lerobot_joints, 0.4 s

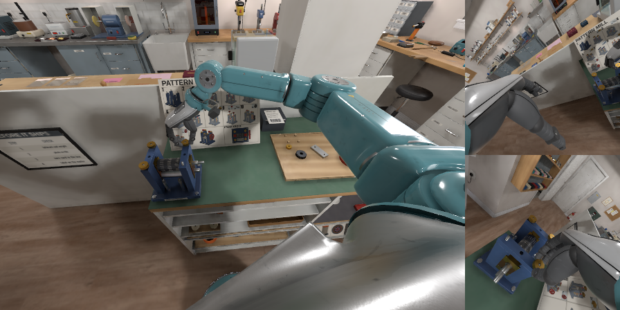R joints 89 37 -79 90 95 -60 -17, 532 -90 1035, 0 1 -100, 38 92 1, 17, tips 14 29 124, 23 60 125, 5 61 125. L joints 120 48 -57 110 89 -115 59, 413 230 1322, 0 0 -100, -100 0 0, 96, tips 15 12 123, 21 -106 124, 4 -106 125. Torso joints 330. Base. Head -30 48. Camera 128 -39 1384, 58 -34 -74, -50 -87 0
{"right_j1.pos": 88.9, "right_j2.pos": 36.7, "right_j3.pos": -79.3, "right_j4.pos": 90.4, "right_j5.pos": 94.5, "right_j6.pos": -60.3, "right_j7.pos": -16.8, "right_grip.pos": 18, "right_thumb_x.pos": 14.3, "right_thumb_y.pos": 29.0, "right_thumb_z.pos": 123.8, "right_index_x.pos": 23.4, "right_index_y.pos": 60.5, "right_index_z.pos": 124.9, "right_middle_x.pos": 5.4, "right_middle_y.pos": 61.3, "right_middle_z.pos": 124.7, "left_j1.pos": 119.9, "left_j2.pos": 47.8, "left_j3.pos": -56.9, "left_j4.pos": 109.7, "left_j5.pos": 89.0, "left_j6.pos": -114.7, "left_j7.pos": 59.1, "left_grip.pos": 100, "left_thumb_x.pos": 15.2, "left_thumb_y.pos": 12.0, "left_thumb_z.pos": 123.1, "left_index_x.pos": 21.2, "left_index_y.pos": -105.7, "left_index_z.pos": 124.2, "left_middle_x.pos": 4.1, "left_middle_y.pos": -106.2, "left_middle_z.pos": 125.3, "t1.pos": 330.0, "forward.pos": 0.0, "left.pos": 0.0, "turn_left.pos": 0.0, "pan.pos": -30.0, "tilt.pos": 47.9}

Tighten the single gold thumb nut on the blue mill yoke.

{"right_j1.pos": 90.1, "right_j2.pos": 37.8, "right_j3.pos": -81.7, "right_j4.pos": 93.9, "right_j5.pos": 89.4, "right_j6.pos": -57.8, "right_j7.pos": -6.0, "right_grip.pos": 2, "right_thumb_x.pos": 18.3, "right_thumb_y.pos": 57.4, "right_thumb_z.pos": 112.6, "right_index_x.pos": 20.8, "right_index_y.pos": 45.0, "right_index_z.pos": 118.9, "right_middle_x.pos": 5.1, "right_middle_y.pos": 46.9, "right_middle_z.pos": 118.4, "left_j1.pos": 119.7, "left_j2.pos": 47.8, "left_j3.pos": -57.0, "left_j4.pos": 109.8, "left_j5.pos": 89.0, "left_j6.pos": -114.5, "left_j7.pos": 59.2, "left_grip.pos": 100, "left_thumb_x.pos": 15.2, "left_thumb_y.pos": 12.0, "left_thumb_z.pos": 123.1, "left_index_x.pos": 21.2, "left_index_y.pos": -105.7, "left_index_z.pos": 124.2, "left_middle_x.pos": 4.1, "left_middle_y.pos": -106.2, "left_middle_z.pos": 125.3, "t1.pos": 331.1, "forward.pos": 0.0, "left.pos": 0.0, "turn_left.pos": 0.0, "pan.pos": -30.0, "tilt.pos": 47.9}
